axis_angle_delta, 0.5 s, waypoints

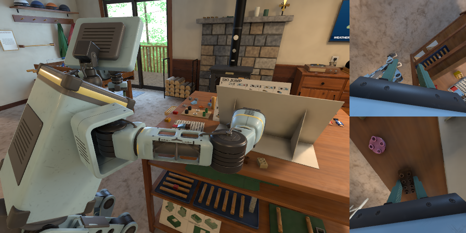R 563 -476 19, 1 0 -100, 99 13 1, 31. L 397 287 147, 0 1 -100, 83 -56 0, 50. Base. Camera -125 -707 540, 65 63 -43, 69 -72 0

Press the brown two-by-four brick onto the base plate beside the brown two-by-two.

right position: -0.4 1.1 4.2; rotation: -0.08 0.12 0.99 1.5; gripper: 0.0
left position: 0.0 0.0 0.0
base: 0.0 0.0 0.0
